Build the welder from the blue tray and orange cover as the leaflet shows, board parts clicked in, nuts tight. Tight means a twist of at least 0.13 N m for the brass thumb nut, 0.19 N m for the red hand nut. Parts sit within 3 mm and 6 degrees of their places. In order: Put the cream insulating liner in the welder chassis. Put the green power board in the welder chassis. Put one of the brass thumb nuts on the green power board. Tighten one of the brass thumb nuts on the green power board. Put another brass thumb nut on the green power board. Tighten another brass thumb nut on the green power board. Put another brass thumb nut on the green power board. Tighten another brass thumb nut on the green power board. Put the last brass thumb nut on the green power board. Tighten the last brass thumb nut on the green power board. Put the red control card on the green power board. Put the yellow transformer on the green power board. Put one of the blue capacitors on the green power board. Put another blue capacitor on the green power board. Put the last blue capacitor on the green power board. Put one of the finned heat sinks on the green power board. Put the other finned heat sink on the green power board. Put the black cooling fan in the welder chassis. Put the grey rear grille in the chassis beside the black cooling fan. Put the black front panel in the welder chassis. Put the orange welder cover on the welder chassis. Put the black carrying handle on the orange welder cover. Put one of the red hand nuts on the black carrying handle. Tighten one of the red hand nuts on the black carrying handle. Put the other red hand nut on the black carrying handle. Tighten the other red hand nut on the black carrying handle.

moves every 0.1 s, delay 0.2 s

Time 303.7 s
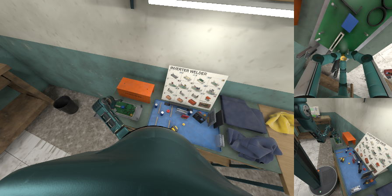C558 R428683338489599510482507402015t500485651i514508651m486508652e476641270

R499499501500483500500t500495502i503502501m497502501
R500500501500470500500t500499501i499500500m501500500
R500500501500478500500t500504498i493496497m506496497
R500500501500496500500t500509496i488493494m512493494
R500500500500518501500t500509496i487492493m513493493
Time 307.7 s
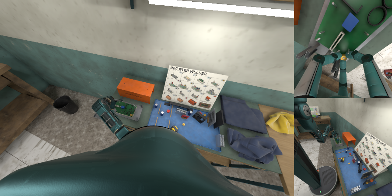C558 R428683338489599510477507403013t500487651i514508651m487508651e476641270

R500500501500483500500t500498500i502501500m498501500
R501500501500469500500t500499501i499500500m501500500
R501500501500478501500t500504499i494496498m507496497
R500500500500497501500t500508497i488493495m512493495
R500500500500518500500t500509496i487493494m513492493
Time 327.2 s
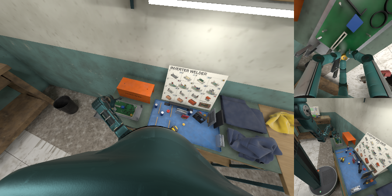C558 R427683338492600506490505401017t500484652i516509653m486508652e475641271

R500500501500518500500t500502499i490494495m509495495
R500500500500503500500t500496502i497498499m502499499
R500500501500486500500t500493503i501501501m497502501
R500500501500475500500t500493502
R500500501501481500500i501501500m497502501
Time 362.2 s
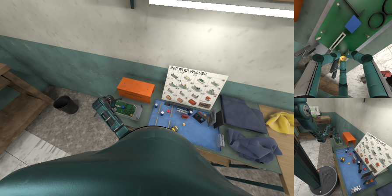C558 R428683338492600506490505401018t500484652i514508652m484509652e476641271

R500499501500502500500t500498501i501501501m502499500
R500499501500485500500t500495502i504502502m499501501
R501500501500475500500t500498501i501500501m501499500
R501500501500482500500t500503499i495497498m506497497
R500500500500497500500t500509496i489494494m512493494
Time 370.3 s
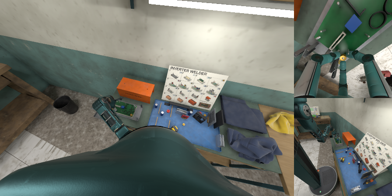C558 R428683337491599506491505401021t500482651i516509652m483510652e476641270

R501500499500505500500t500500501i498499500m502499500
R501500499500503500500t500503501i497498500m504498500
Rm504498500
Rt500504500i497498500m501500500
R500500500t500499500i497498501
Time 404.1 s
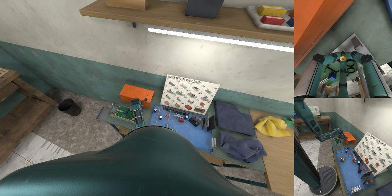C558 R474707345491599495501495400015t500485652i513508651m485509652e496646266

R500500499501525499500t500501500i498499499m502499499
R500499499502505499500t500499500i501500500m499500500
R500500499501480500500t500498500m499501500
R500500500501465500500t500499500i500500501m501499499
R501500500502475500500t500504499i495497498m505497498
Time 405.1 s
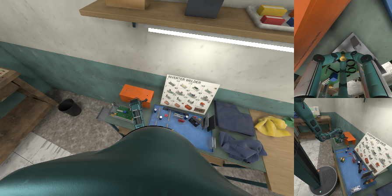C558 R474707345491599495496495400014t500486651i513507651m486508652e496646267

R500500499501480500500t500498500i501501500m498501500
R500500500501465500500t500498501i500500501m501499501
R501500500501475500500t500503499i497498499m503498499
R501500500502495500500t500507497i492495496m509495496
R500500499501519500500t500509496i489494494m511494494
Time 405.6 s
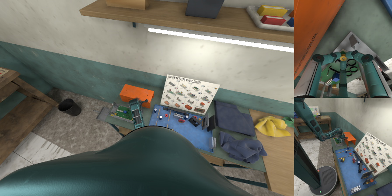C558 R474707345491599494494494400017t500484652i515508652m484509652e496646267

R500500499500535500500t500504498i495497497m506496497
R500499499501526500500t500501500i499500500m502499499
R500499499502505499500t500498501i502501501m499500501
R500499499501480499500t500497500m498501500
R500500500501465500500t500499501i500500501m501499500
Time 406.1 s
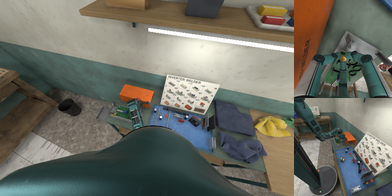C558 R474707345489599497468494405014t500486651i513508651m485509652e495646266

R501500500502475501500
R501500500502495501500t500503499i497498498m504498498
R500500499501519500500t500506497i492495496m509495496
R500500499500535500500i493496496m508495496
R500500499501526500500t500502498i497498498m506497497
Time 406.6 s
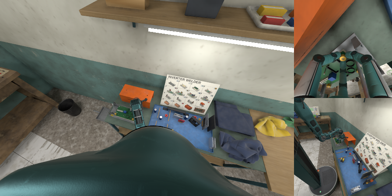C558 R474707345491599495500495400016t500484653i514508652m484509653e496646266

R499500499502505499500t500498500i501501500m501499499
R499500499501480499500t500495501i504502501m498501500
R500500500501465500500t500499501i500500501m501500500
R501500500502475500500t500504499i495497498m505497498
R501499500502495500500t500508497i489494495m511494495
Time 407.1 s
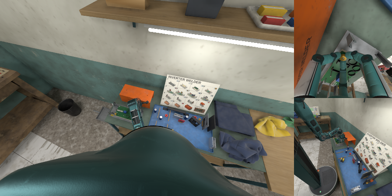C558 R474707345490599495480494402017t500484652i514508652m485509652e495646267

R501499499501519500500t500510496i487492493m513492493
R501500499501535500500t500505498i493496496m508495496
R500499500501526500500t500501499i498499499m503498499
R500499499502505499500t500498500i501501500m499500500
R500499500502480499500t500497500i502501500m499501500
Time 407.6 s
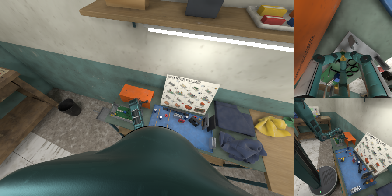C558 R474707345490599496482494402013t500486651i512507651m486508652e495646266

R500500500501465500500t500499501i499500500m502499500
R501500500501475501500t500504499i493496497m507496497
R501500500502495501500t500509497i488493494m512493494
R501500499501519500500
R500500499500535500500t500504498i494497497m507496496
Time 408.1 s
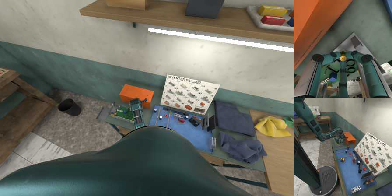C558 R474707345491599494501494400016t500484652i514508652m486508652e496646267

R500500500501525500500t500501499i499499499m502499499
R500499500502505499500t500498500i501501500m499500500
R500499499501481499500t500498500i501501500m499501500
R500500500501465500500i499500500m501499499
R501500500502474500500t500504499i495497498m506497498
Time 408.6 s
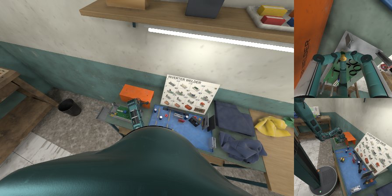C558 R474707345489599497468494405015t500485651i513508652m485509652e495646267

R501500500502495500500t500507497i490494495m510494495
R501500499501520500500t500508497i489494494m512493494
R501500499500535500500t500506498i492495496m510494495
R500500499501526500500t500505498
Rt500506497i491495495m512493493
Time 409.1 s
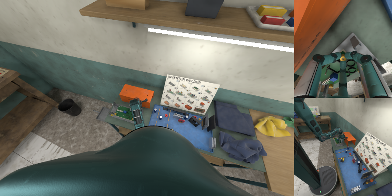C558 R474707345491599496488495401013t500486651i512507651m485508652e496646266

Ri490495495m512493494
hold
R500500500501500500500t500504498i492496496m509495496
Rt500501500i497499499m503498499
R500500499501495500500t500499500i501500500m499500500
R499500499501478500500t500499500i501501500m499501500
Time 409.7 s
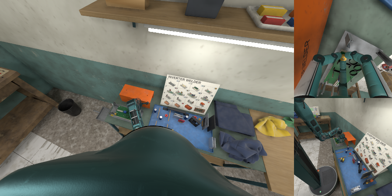C558 R474707345490599498466494406013t500487651i513507651m486508652e495646267

R500500499501464500500t500498500i501501500m498501500
R501500499501474501500
R501500500502490501500m500500499
hold
Rt500499500i501501500m501500500
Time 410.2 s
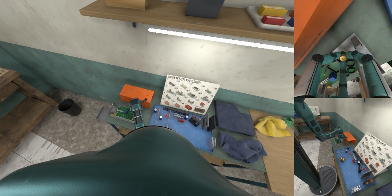C558 R474707345492599494502494400018t500484652i515508652m484509652e496646266

hold
hold
hold
R500500500500501500500t500499501
R499500500500505500500t500502499i495497498m505497498
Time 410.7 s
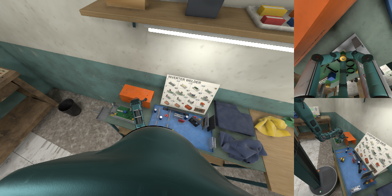C558 R474707345491599495504495400019t500483652i516509652m484509652e497646266

R499500499500521500500t500506497i491495495m510494495
R500500499500535500500t500508496i489494494m512493494
R500500500501526500500t500504499i494496497m508496496
R499500500502506499500t500498501i499500500m502499499
R499500500501481499500t500495502i504502502m498501501
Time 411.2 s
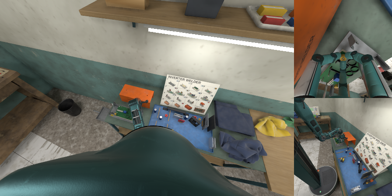C558 R474707345489599496475493403014t500486650i513507650m486508652e495646266

R500500500501465500500t500498501i501500501m500500501
R501500500502474500500t500503499i495497498m505497498
R501500500502495500500t500508497i489494495m511494495
R501500499501520500500t500509496i487493493m513492492
R500500499500535500500t500504498i493496496m508495496
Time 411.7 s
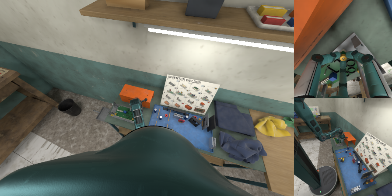C558 R474707345491599494501494400017t500484652i515508652m485508652e496646267

R500500500501525500500t500501500i499499499m503498499
R500499500502505499500t500498500i501501500m499500500
R500499499501480499500t500497500i502501500m498501500
R500500500501465500500t500499501i500500501m502499499
R501500500501475500500t500503500i495497498m506496498
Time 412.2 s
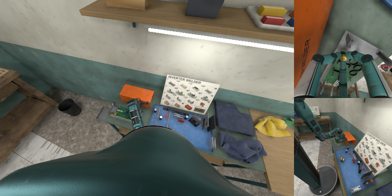C558 R474707345490599497469494405015t500485651i514508652m486508652e495646267

R501500500501495501500t500507498i490494495m511494495
R501500499501519501500t500509496i487492493m514492493
R501500499501535500500t500505498i492496496m509495496
R500500499501526500500t500501500i498499500m503498499
R500500499501505499500t500498500i501501500m499500500
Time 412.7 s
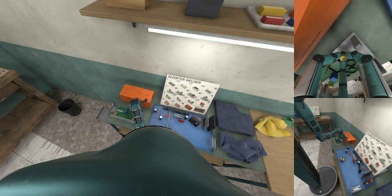C558 R474707345490599496489494401013t500486651i513508651m487508652e496646267

R500500499501480499500t500497500i502501500m498501500
R500500500501465500500t500501500i499499500m501499500
R501500500501475500500t500499501i499500500
R501500500501495501500t500503499i494496497m507496497
R501500499501519501500t500507497i489494495m512493494
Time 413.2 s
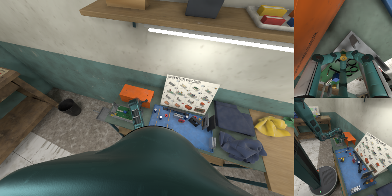C558 R474707345491599495487494401017t500484651i515509652m485508652e496646267

R501500499501535500500t500505498i492495496m509495495
R500500500501525500500t500502499i496497498m506496496
R500500500501505499500t500498500i500500499m501499498
R500499499501480499500t500495501i503502501m497502500
R500499500501465500500t500499501i500500501m501499500
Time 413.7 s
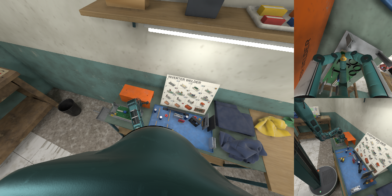C558 R474707345489599497468494405014t500486651i513508652m486508652e495646267

R501500500502475500500t500504499i495497498m506497498
R501500500502495501500t500508497i490494495m511494495
R501500499501519501500t500510495i487492492m514492492
R500500499500535500500t500507497i491495495m510494495
R500500500501526499500t500501499i498499499m504498498
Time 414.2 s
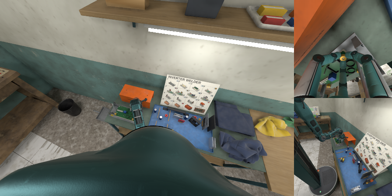C558 R474707345491599495500495400014t500485651i513508652m486508652e496646266

R500499500502505499500t500498501i502501501m499500500
R500499499501480500500t500497501m499501500
R500500500501465500500t500499501m501499500
R501500500501474500500t500504498i494497497m506496497
R501500500501495500500t500508496i489494494m511493494
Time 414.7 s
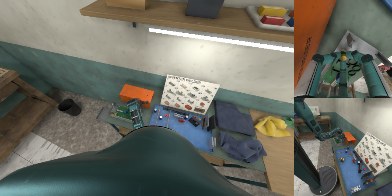C558 R474707345490599496480494402017t500484652i515509652m485508652e496646267

R501500499501520500500i489494494m512493494
R500500499501535500500t500505498i492496496m509495495
R500500499501525500500t500501500i498499499m503498499
R500499500501505500500t500498500i501501500m499501500
R500499500501480500500t500498500i502501500m498501500
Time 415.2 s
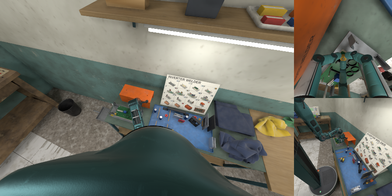C558 R474707345490599496474494404013t500486651i513507651m486508652e495646267

R500500500501465500500t500499501i500500501m501499500
R501500500501475500500t500503500i495497499m506497498
R501500500501495500500t500507498i490494496m511494495
R501500499501519500500t500508496i489494494m512493494
R500500499501535500500t500505497i493496496m509495495
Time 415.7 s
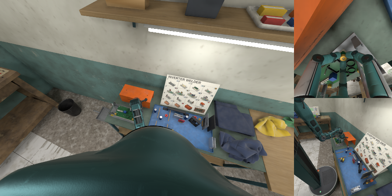C558 R474707345491599494499494400017t500484652i515509652m485509652e496646267

R500500499501527500500t500504498i495497497m508495496
Ri493496496m510494495
Rt500506498i490495495m512493494
R500500500t500507497i490494494
Rt500506497i492495495m510495495
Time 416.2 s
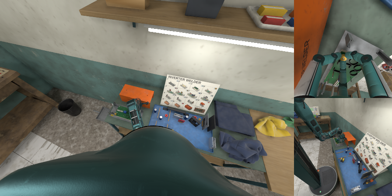C558 R474707345490599498466495406014t500486651i513508651m486508652e495646267

R500500500501499500500t500501499i497498499m503498499
R500500499501495500500t500499500i501500500m499500500
R500500499500479501500t500498500i501501500m499501500
R501500500500465501500i499500500m502499499
R502500500501474501500t500504499i493496498m507496497
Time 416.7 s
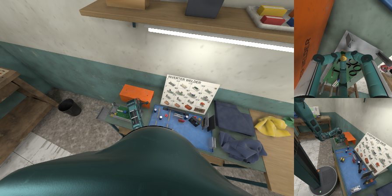C558 R474707345491600498469495405015t500485651i514508652m486508652e495646267

R501499499502495501500t500509497i488493495m512493494
R501500499501519500500t500508497
R500500499500535500500t500506497i493496496m510494495
R500500499501526500500t500501499i498499499m503498499
R500500499502506499500t500498500i501501500m499500500
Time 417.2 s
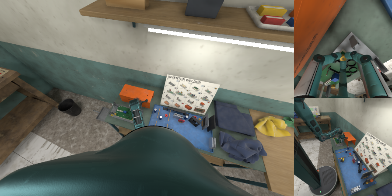C558 R474707345490599495489494401013t500486651i512507652m486508652e496646266

R500500499501481499500t500498500i501501500m499501500
R500500500501465500500t500499501m501499500
R501500500502474500500t500501500i496498498m504497498
R501500500502495501500t500506498i491495496m510494496
R501500499501520501500t500508496i488493494m512493493
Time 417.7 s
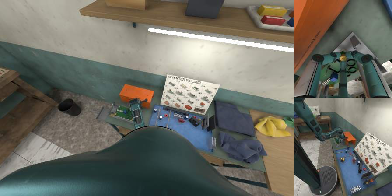C558 R474707345492599494499494400017t500484652i514508652m485509653e496646267

R500500499500535500500t500504498i494496497m507496496
R500499500501525500500t500501500i499500500m502499499
R500499500502505499500t500498501i502501500m499500500
R500499499502481499500t500497501i502501500m499501500
R500500500501465499500t500499501i500500501m502499500
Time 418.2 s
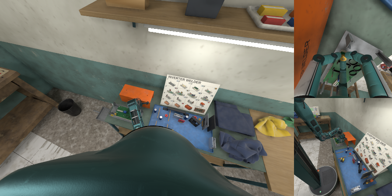C558 R474707345489599497468494405015t500486651i513508652m485509652e495646267

R501500500501474500500i499500500m502499499
R501500500502495501500t500505498i494497497m507496497
R500500499501520500500t500500499i499500500m502499500
R500500499500535500500t500496500i503502501m499501500
R500500499501525500500t500494501i505503502m498501500
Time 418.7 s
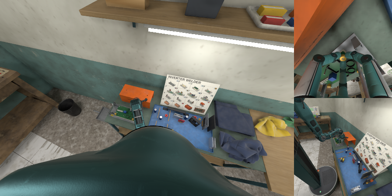C558 R474707345491599495496495400015t500485652i513507651m485509652e496646267

R499500499502505499500t500496501i504502501
R500500499501481499500t500499500i502501500
R500500499500465500500t500503500i497498500m502499500
R501500500501474500500t500503499i495497498m503498499
R501500500502495501500t500506497i491495496m508495496
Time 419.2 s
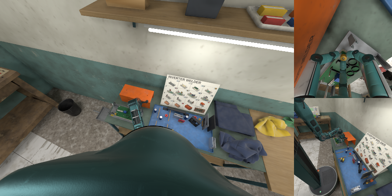C558 R474707345490599496480494402023t500480653i517510653m483510652e496646267

R500500499501520501500t500509496i487493493m513493493
R500500499500535500500t500509496i488493494m514492493
R499499500501525500500t500505498i493496496m510494495
R499499500502505499500t500498501i500500499m503498499
R499499500502481499500t500495502i505503501m498501500
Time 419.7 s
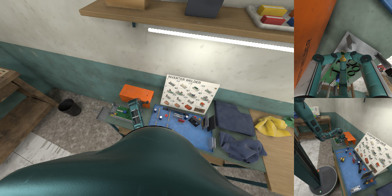C558 R474707344489599496470493405013t500486650i512507651m485509652e495646267

R500499500502465499500t500498501i500500501m501499499
R501500500502475500500t500503499i493496498m507496497
R501500500501495500500t500509496i487493494m512493494
R501500499501519500500t500509496i487492493m513492493
R500500499501535500500t500505498i493496496m508495496
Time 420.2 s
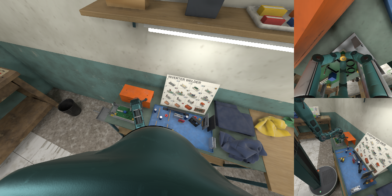C558 R474707345491599494501494400016t500484652i514508652m485509652e496646267

R500500500501525500500t500501500i498499499m503498499
R500500500502505500500t500498500i501501500m499500500
R500500500502481500500t500497500i501501500m499501500
R500500500501465499500t500499501i499500500m501499500
R501500500501474500500t500503500i494497498m505497498
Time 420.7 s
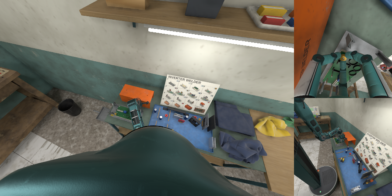C558 R474707345489599497473494404016t500485651i514508652m485509652e495646267

R501500500502495501500t500507498i490494495m510494495
R501500499501520500500t500510496i487492493m514492493
R500500499500535500500t500505498i492496496m509495496
R500500500501525500500t500501499i498499499m503498499
R500499500502505499500t500498500i501501500m499500500
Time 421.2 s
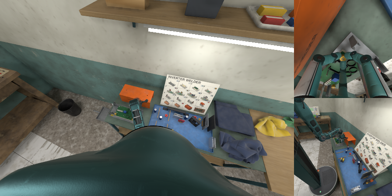C558 R474707345490599495489494401013t500486651i512507651m485509652e496646267

R500500499501481499500t500497500i502501500m498501500
R500500500501465500500t500498501i501500501m502499500
R501500500502474500500t500501500i496498499m504497499
R501500500502495500500t500506498i491495496m510494496
R500500499500520500500t500510495i486492492m514492492
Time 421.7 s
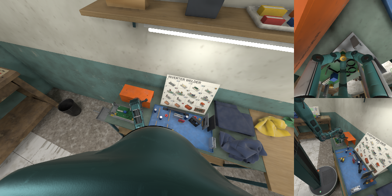C558 R474707345491599494499494400018t500484652i514508652m484509653e496646267

R500500499500535500500t500499501i502501501m501499500
R500500500501526500500t500498502
R500499500502511500500t500497502
Rm502499499
R500500499m503498499
